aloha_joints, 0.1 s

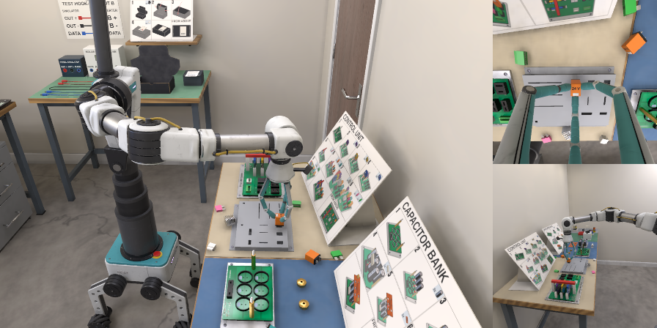R joints 105 49 -107 71 -81 83 -42, 644 -323 57, 1 0 -100, -46 -89 0, 19, tips 0 -14 198, 15 10 199, -13 8 198. Torso joints 286. Base. Camera 651 -1263 799, -10 86 -51, 99 10 -2
[1.837, 0.862, -1.871, 1.245, -1.418, 1.442, -0.740, 0.11, 0.000, -0.014, 0.198, 0.015, 0.010, 0.199, -0.013, 0.008, 0.198, 0.286, 0.000, 0.000, 0.000]

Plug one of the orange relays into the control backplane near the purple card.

[1.896, 0.836, -1.890, 1.274, -1.389, 1.472, -0.693, 0.25, 0.000, 0.018, 0.184, -0.028, -0.018, 0.174, 0.027, -0.015, 0.175, 0.285, 0.000, 0.000, 0.000]
